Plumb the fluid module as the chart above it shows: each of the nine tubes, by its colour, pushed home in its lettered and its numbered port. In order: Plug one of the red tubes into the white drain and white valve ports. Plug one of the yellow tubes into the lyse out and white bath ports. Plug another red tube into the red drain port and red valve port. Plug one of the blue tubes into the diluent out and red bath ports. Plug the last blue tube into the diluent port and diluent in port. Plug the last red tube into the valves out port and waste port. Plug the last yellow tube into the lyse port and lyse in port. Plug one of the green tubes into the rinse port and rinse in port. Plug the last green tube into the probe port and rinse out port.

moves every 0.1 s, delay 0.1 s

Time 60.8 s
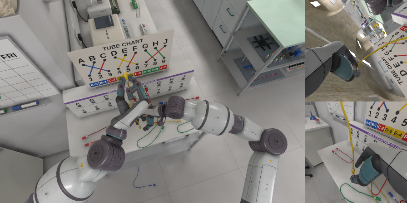C564 R488730332472589465425502566017t521532654i523584654m508554593e630704298 L477629335472483594404506472000t521457653i525428655m509444581e384687219

R503499505
hold
R500500500
hold
hold
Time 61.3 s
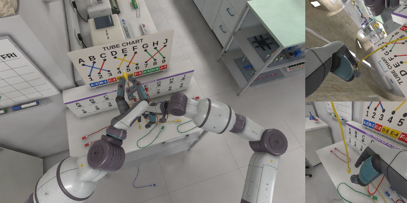C564 R489730333472589465425502566017t521532654i523584654m508554593e630704298 L477629335472483594404506472000t521457653i525428655m509444581e384687219

R499500498501500500500
R496501495502500500500e500495499
R495501494502500501500
hold
hold
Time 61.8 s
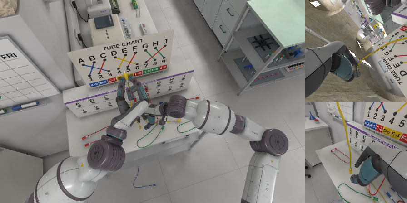C564 R488730332471590467425500566017t521532654i523584654m508554593e630703298 L477629335472483594404506472000t521457653i525428655m509444581e384687219

hold
hold
R500500500
R499500498t500503500
R494501493t500506500i500497501
R490501489501500501500t500506500
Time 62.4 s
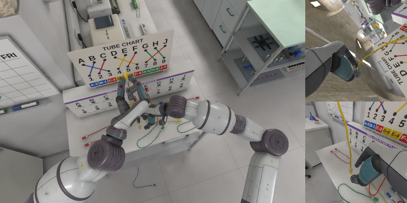C564 R487730332471590467425500566016t522533654i523584654m508554593e630703298 L477629335472483594404506472000t521457653i525428655m509444581e384687219

R491501491t500505500i500496500
Rt500505500i501494500
Rt500505500i501493500
Rt500505500
Rt499505500i500493500
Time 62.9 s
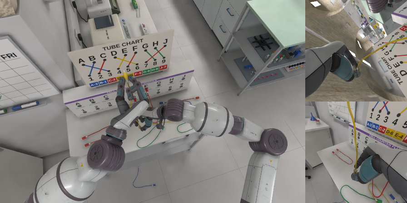C564 R485730329470590468425499566003t522542654i524576655m508554593e629703298 L477629335472483594404506472000t521457653i525428655m509444581e384687219

Rt499505500i500494500
Rt500502499i500496499
Rt501507497i501493497m500500498
Rt502511496i502490496m501499496
hold
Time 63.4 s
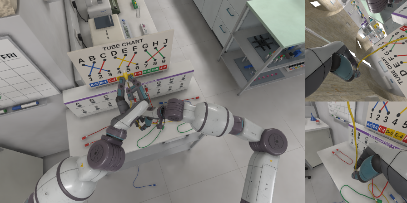C564 R485730329470590468425499566000t521543653i524573655m508554592e629703298 L477629335472483594404506472000t521457653i525428655m509444581e384687219

R501500500501499500500t502511497i502489497m500500496 L498503499
R503500500505497499500m500500496 L491512493498500500500
R505500499510495498500m500500496 L482523487495500499500
R506499498514493497500t501511497m500500496 L473532480493500498500
R507498498517491497500e509493495 L468538476491500497500t502492498i500507498
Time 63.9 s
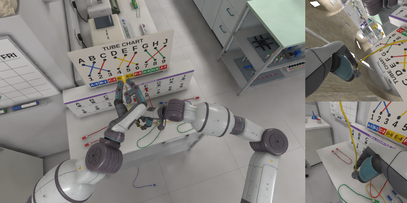C564 R486731329473593475422494562000t521544653i524573655m509553585e630702298 L473636332471487595404505472000t521456653i525428655m509444581e379692212

R507498498519490497500m500500496e507491495 L469543476490501497500t502490498i500508498
R506499499519490496500 L472546480490501497500t502489497i501509497m500500499
R505502502519490496500 L476550487491500497500t502488497i502511497e484518466
R504503508519491497500t502511497m500501498 L479553496491500497500t502488496i502513496m500500498
R503504512518491497500 L486555506491501498500t502487496
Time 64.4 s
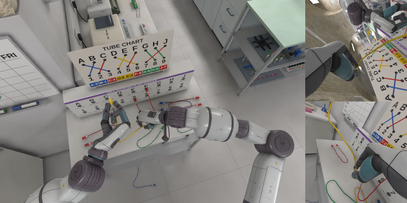C564 R490731330481598504412482544000t521544653i524573655m509554581e634700296 L458660322472503596404506472000t521456653i524427655m509444580e369701194

R502505515518491496500 L492555513491501498500
R500505515517491496500m500501499 L496556517492500498500t502491497i502509497e498516502
R498506515517491497500 L497557518492500498500t501494498i501506498m500500501e499517505
R497505514517491497500 L498556517492500498500e499515506
R497506514517491497500 L498556517492501497500m500500502
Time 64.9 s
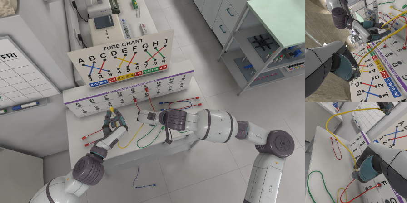C564 R490733338485595528406477525000t522544653i524573655m509555579e634700296 L455686328473516595404505472000t521456653i524427655m509444579e368709193

R498506515517492497500e501502500 L498554518493500498500
R498506515518492497500e501502500 L498555518493500498500
R498506514518491497500e502504500 L499556517492500498500
R498506514517491497500e502504500 L498556517492501497500
R498507515517491497500 L498556517493501497500
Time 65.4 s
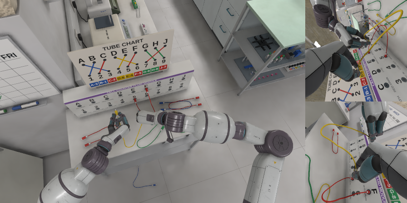C564 R489735347484583554402479504000t522544653i524573655m509555579e634702296 L454715337474530592404505471000t521456653i524427655m509444581e369718197

R498507516517491497500 L497556518493500498500
R498507516517491497500 L498555518493500498500e505514513
R498507515517492497500 L499555518492501498500
R495506513517492497500 L502555518492501498500
R489507514516492497500 L505552520493500498500
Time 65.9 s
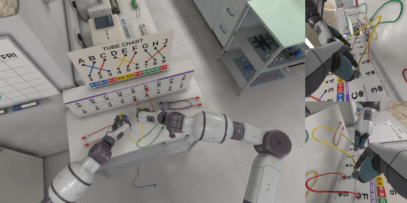C564 R488738356478563575402488482000t522544653i524573655m509555579e634706297 L453747347477544587404505472000t521456653i524427655m509444581e371728205

R480505520513493498500 L509542529495500498500
R474504526509495499500 L509529537496500499500
R478502530505498500500e475496509 L503515539t500492498i501508498e516497532
R486502529e480493506 L496504533t501491498i502509498e511492522
R495498518e490495503 L495498518t501490497i502510497m500500499e506495511
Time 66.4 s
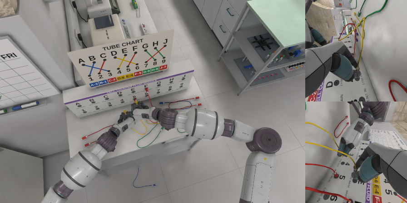C564 R478740369473550582404495472000t522544653i524573655m509555579e624706301 L456764363478551583404505472000t521456653i524427655m509444581e379730219

R499498506500500500500e497499501 Lt502489497i502512497e501498502
Lt501490497i501510497m500500498
Lt501494498i500506498m500500499
R500500500 Lm500500501
hold
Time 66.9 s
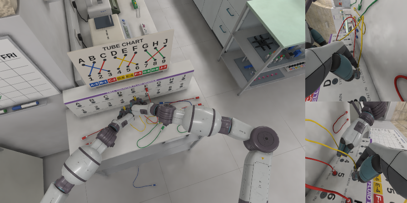C564 R477739372473550582404495472000t522544653i524573655m509555579e623706301 L455763365478550584404505472000t521456653i524428656m509444579e379730220

Lm500501502
hold
R500500500t502512496i501489496 Lt501493498i501507498
R499501507t503515495i502485495 L498500505501500500500t501492498i501508498
R498502515499500499500 L496500511m500499499
R497502517 L495501513501500500500
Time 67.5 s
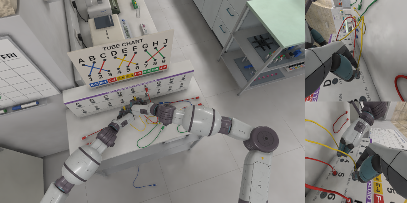C564 R477739372473550582404495472000t522544653i524573655m509555579e623706301 L455763366478550584404505472000t521456653i524427655m509445581e379730221

R497501515 L495500512m500499498
R498502510 L497500509
R498500507 L498499507
R498500504 L500501505
R497500503 L501501504
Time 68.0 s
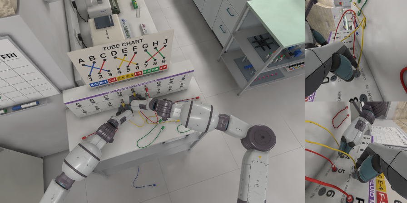C564 R476740379473551582404495472000t522545653i524573655m509555579e618703302 L453763372478549584404505472000t521456653i524428656m509444579e381729224

R498501502 L500501504i501506498
R500501503 L498501503t501496499i501506498
Lt500503502i500499501m499502514
R500501503 Lt500500501i500501501
Lt500498501
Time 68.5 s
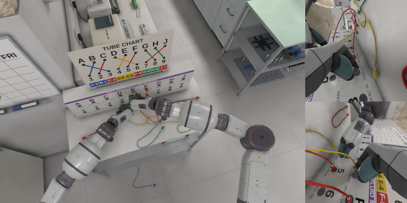C564 R475740380473551582404495472000t523545653i524573655m509555579e618703302 L453763373478549584404505472000t521452653i525433655m509446586e382729225

R500501500 Lt500499500i500501500m500499503
Lt501496499i501504499m500499499
Lt501492497i502508497m500500496
R500500501 Lt501490497i502510497
Lm500500496
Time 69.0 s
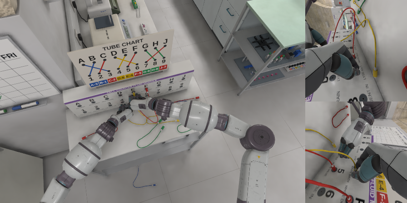C564 R475740380473551582404495472000t523545653i524573655m509555579e618704302 L453763373478549584404505472000t522450653i526435655m508446590e382729225

Lm500500497
R501501499 L501500497t500497498i500503498m500500499
R502500497 L502499493t500506500i499493500m500500503
R503500494 L503499490t500512500i498486500m500500506
R503499491 L503499490t500512501
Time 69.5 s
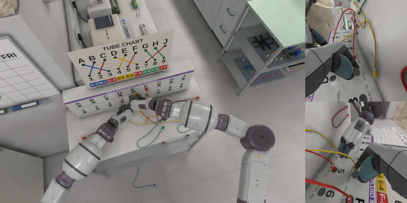C564 R476740379473551582404495472000t522545653i524573655m509555579e619704302 L453763371478549584404505472000t521453652i525432655m508446589e381729223

R504500487 L504499488
R504500484t501514495i503484494 L504499485t500503500
R506500481 L506500480
R506499479 L506500479
R505499485 L504500485
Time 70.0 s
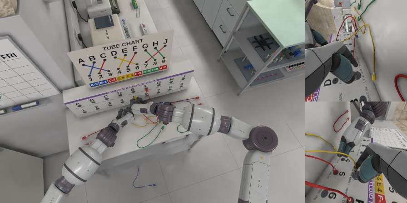C564 R478740372474551582404495472000t522544653i525572655m509555579e623706301 L455763365478549584404505472009t521463653i524421655m508446593e379732219

L502500494
hold
hold
Lt500499500
hold
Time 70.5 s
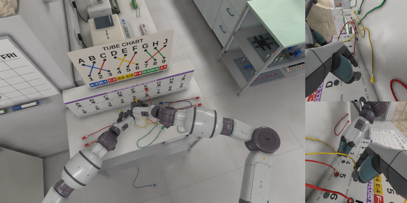C564 R479740369474551582404495472000t522544653i525572655m509555579e625707301 L456763361478549584404505472009t521463653i524421655m508446593e377733217

hold
R503484493e504488497 L501482495500499500500e500499500
R507470486500501500500e509481493 L502467491500498500500e497484496
R517472475500505501500e519490491 L500465492500492500500
R527493468500509500500e523507492 L495477498499486500500
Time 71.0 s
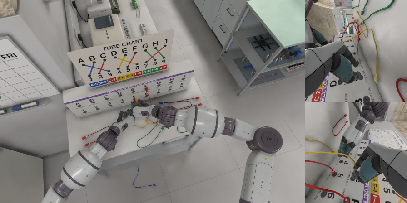C564 R480734366474551582404495472000t522544653i525572655m509555579e627703299 L457757360477549584405505471008t521462653i524421655m508446593e377731216

R532518468500512500500e526522492 L492498507499481500500e503505507
R532531472500512500500e524527493 L489508515500479500500e512519518
R531538473500512500500e522528493 L489523517499480500500
R527532476501511500500 L488528516499482500500
R518520483501508500500 L489530512500488501500
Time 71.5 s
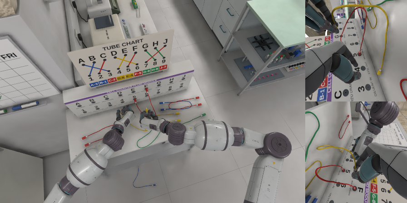C564 R495741351489551586401495490000t522544653i525572655m509555579e639712295 L452755362454551573417506444008t521462653i524421655m508446593e381736223

R508510491 L493530508501494501500
R502503497 L495521504
R500502500 L498509502500499500500
hold
hold
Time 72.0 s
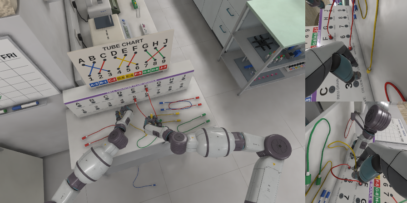C564 R500747346495550587400495497000t522544653i525572655m509555579e642716294 L447766366445550567425505434008t521462653i524421655m508446593e384743226

hold
L500501500
hold
L500501500
hold
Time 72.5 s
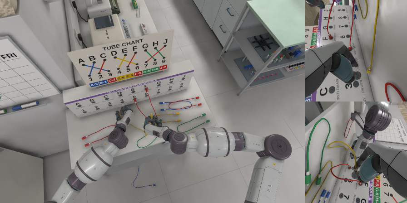C564 R500747346495550587400495497000t522544653i525572655m509555579e642716294 L448766366445550567425505434008t521462653i524421655m508446593e385743226

hold
L500502499500501500500
L499504499500502500500
L498505498500503500500
L497505498500504500500
Rt503515496 L497505497500504500500
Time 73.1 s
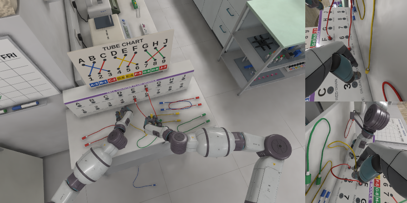C564 R500747346495550587400495497000t522544653i525572655m509555579e642716294 L447768365448550569422505437008t521462653i524421655m508446593e383744224

L497506498500504500500
L498506498500504500500
L498506498500504500500
L498505497500504500500
L497506497500503500500
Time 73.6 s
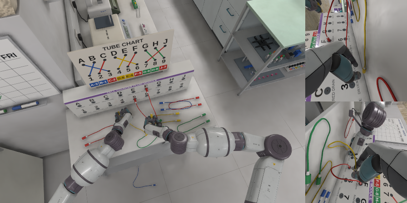C564 R500747346495550587400495497000t522544653i525572655m509555579e642716294 L446771364453550572418505443008t521462653i524421655m508446593e381744221

L498506498500502500500
L499507499500502500500
L500506500
L499506500
L499506499
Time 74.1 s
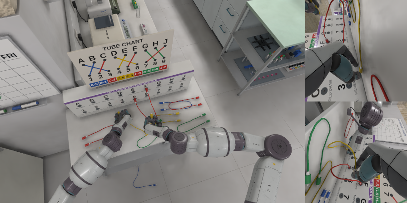C564 R500747346495550587400495497000t522544653i525572655m509555579e642716294 L446774364455550574416505445008t521462653i524421655m508446593e380745219

L499506499500501500500
L500506499
L500506500e499499499
L500505500500501500500
L499503500
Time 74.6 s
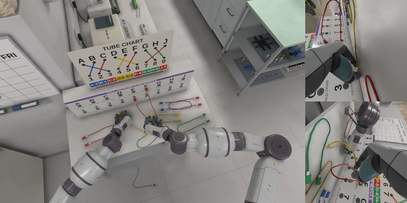C564 R500747346495550587400495497000t522544653i525572655m509555579e642716294 L446776363455550574416505446008t521462653i524421655m508446593e380746218

Lt501497499i500503499m500500499
Lt502492498i501508498m500500496
Lt502487497i502514496
Lm500500496
Lt501495499i501508498m500500496
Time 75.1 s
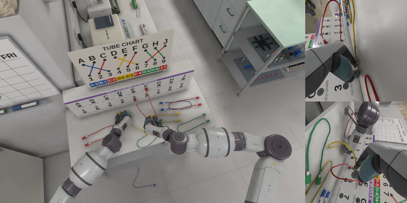C564 R500747346495550587400495497000t522544653i525572655m509555579e642716294 L446776363456550575415505447000t521455652i524426654m508446589e380745218

Lt501495499m500500496
Li501508498m500500496
Lt501493498m500500496
Li501509498m500500496
Lm500500496
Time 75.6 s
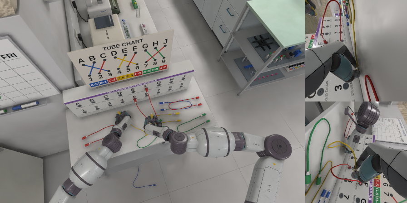C564 R500747346495550587400495497000t522544653i525572655m509555579e642717294 L446776363456550575415505447000t521455652i524426654m508445582e380745218

L499499500t501493498m500500497
R498500501 L500488500t501492498i501510497m500499497
R494498504500498500500 L503476498500502500500
R483493512500493500500 L511471490500507500500t501492498i501508497
R472488520500489500500 L518474483500512500500t501495499i501504499
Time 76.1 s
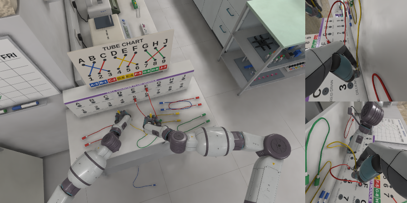C564 R499746348493550586400495495000t522544653i525572655m509555579e641716294 L446770363457550576414505449000t521456652i524428654m509444579e379743218

R464485525500486500500e478480509 L521483481499515499500t501497500i500502500m500500501
R463486529500486500500 L521490485499515499500t501496499i500503499
R467489536500488500500 L513496500500512500500t501495498i501505498
R474492540500492501500 L505497516500509500500t501493498i501507498
R482496537500496501500 L498499525t501492498i501508498e507480515
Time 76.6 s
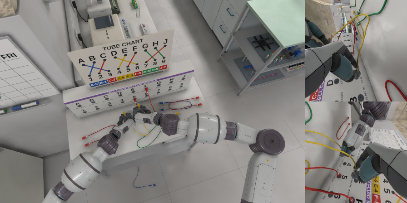C564 R481740362476550583403495474000t522544653i525572655m509555579e630708299 L456763358475549583405505469000t521456652i524427654m509444579e376732215

R489499529 L495499523t501494498i501506498m500500499
R495499515500499500500 L497500513t501498499i501503499
Lm500500501
hold
R500499500 L500499500m500501502
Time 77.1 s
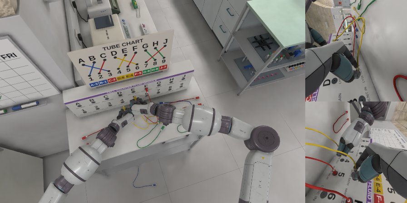C564 R477739372473550582404495472000t522544653i525572655m509555579e623703301 L455763365477550584404505471001t521457652i525427654m509444579e379727220

hold
hold
hold
L500500499
R500500501t502516495i502486495 L500500500t501496499i500503499m500500501
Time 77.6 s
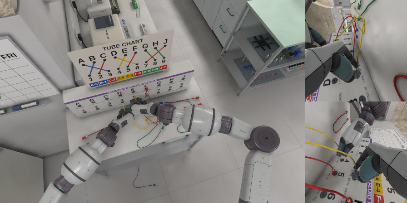C564 R477739372473550582404495472000t522544653i525572655m509555579e623703301 L455763365477550584404505471000t521457652i525427654m509445581e379727220

R499502507 L498500506501501500500t501495499i500504499m500499500
R497503514 L497501512502501500500m500499499
R496502517501500500500 L496501514
R497501514 L496500512m500500499
R498500509 L497498509m500500499
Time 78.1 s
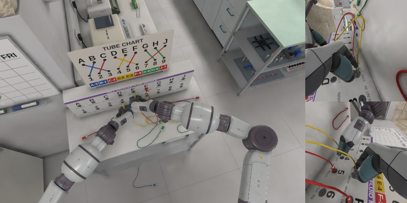C564 R476740378473549583404495472000t522544653i525573655m509555579e620703302 L453764370478549585404506472000t521456652i524427654m509444580e380726223

R499499506e496494500 L498499506
R497499504 L500500505
R497501503 L501501504
R498502503 L500501504
R500502504 L498502503t501495499i501505499
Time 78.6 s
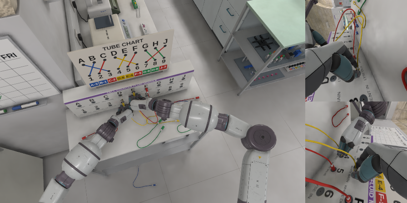C564 R475740380473549583404495472000t523544653i525573655m509555579e618701302 L453763372478549585404506472000t522456652i524427654m509444579e381725224

Lt500493498i501507498
Lt500492498i501509497
L499501502t500491498i501510497
Lt501489497i502511497
Lt501487496i502512496
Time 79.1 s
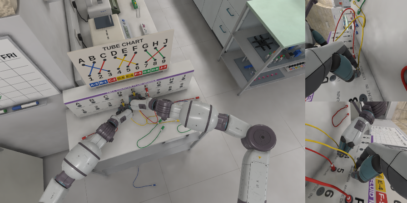C564 R475740380473549583404495472000t523544653i525573655m509555579e618701302 L453763373478549585404506472000t522455652i524427654m509444579e381725225

hold
Li502514495
hold
R499502504t501519493i502482493 L499501503t501484494i503517494
R499502505t502520493i503481493 L499501505t501483494
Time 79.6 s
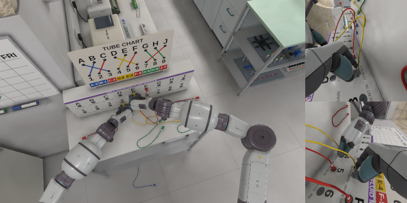C564 R475740380473549583404495472000t523544653i524573655m509555579e618701302 L453763373478549585404505472000t522455652i524428654m509444579e382725225

R499502506i503481493 L498502506t501483494i503518494
R499502507 L498502507
Rt501519493 L497502507
R499503507
hold
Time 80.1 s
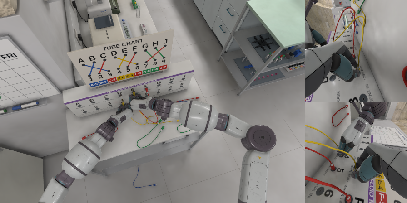C564 R475740380473549583404495471000t523545653i524573655m509555579e617701302 L453763373478549585404506472000t522454652i525428655m509444579e382724225

hold
R499503508t501523492i504477491 L497503507t501480493i503521492
R498504510t501526490i504474489 L496503509t502476491i504524490
R498504511t502527490i504473489 L495503511i505525489
R498504511 L494503511
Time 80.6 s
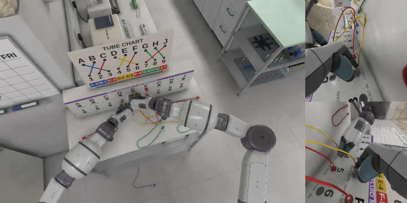C564 R475740381473549583404495471000t523545653i524572655m509555579e617701302 L453763374478549585404506472000t522454652i525428654m509444579e382724226

hold
R498505510
Lt509482493i494515493
hold
R498504507 L497506504t507490496i496512494
